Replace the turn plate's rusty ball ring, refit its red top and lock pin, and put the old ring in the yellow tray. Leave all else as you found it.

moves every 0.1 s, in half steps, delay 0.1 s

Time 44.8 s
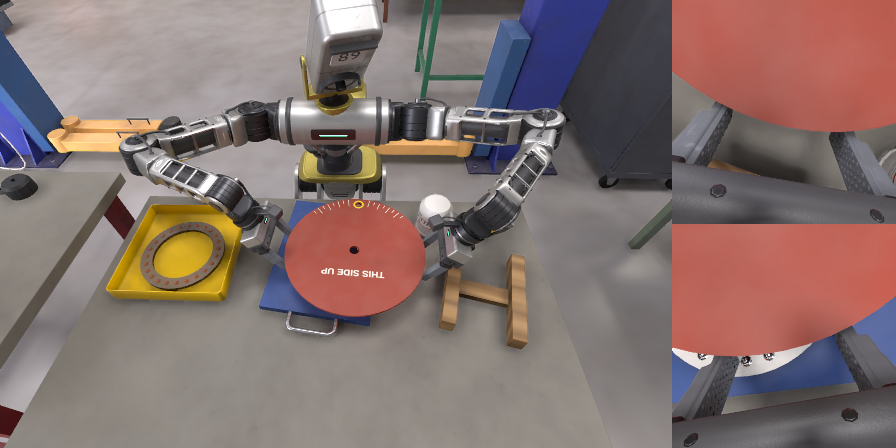C551 R464678377551586494486501401080e376635421 L543678367450586506512500599080e615627421

R445494556496504496500 L424494540500508504500e482484476
R464508542498502498500 L443510530500506504500e484492477
R482522524498500498500 L464522518
R497526512 L479524510
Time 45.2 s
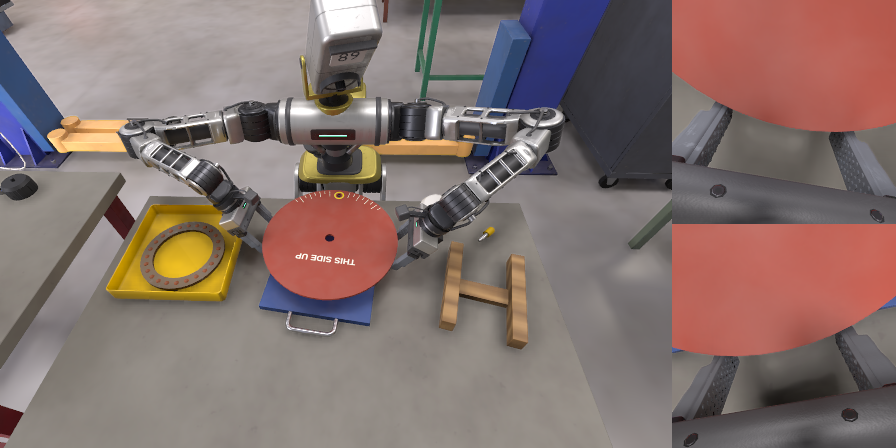C551 R450680389550586491482501402080e368638439 L529680374450586509517500599080e611624416

R505518506 L486516505
L490504503
R508492501
hold
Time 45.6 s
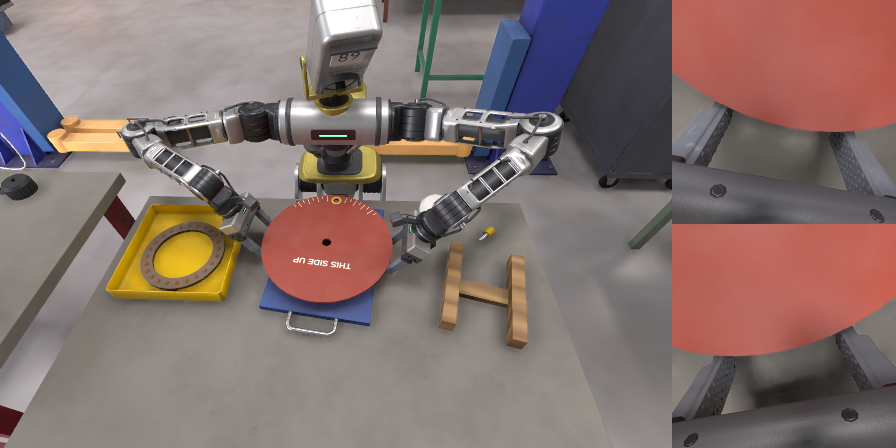C551 R449687390550586492481501402080e367640442 L527687376450586509518500598080e611626415

hold
R510494501496500496500 L492496499500502504500
R510502501 L492504497
R508506501 L492508501
R508506501 L490506501
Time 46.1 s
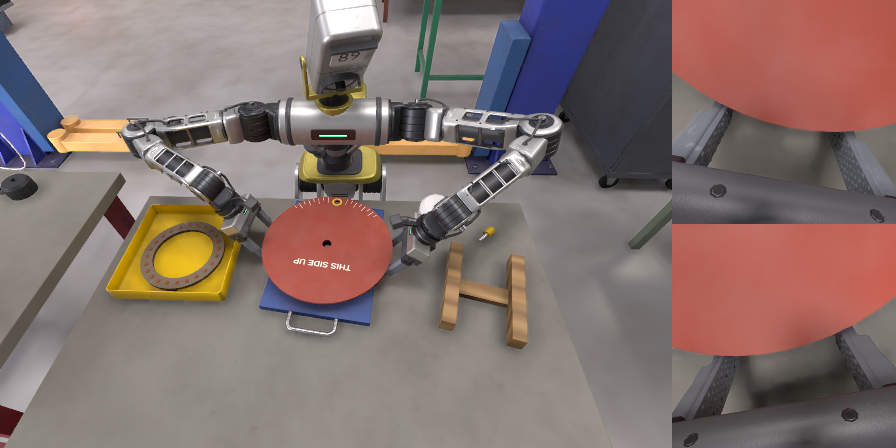C551 R449688390550586491480501402080e367640442 L527688375450586510519500598080e611627414

R508506501 L492506501
R510506499 L492506501
R510504499 L492506501
R508502499 L492502501
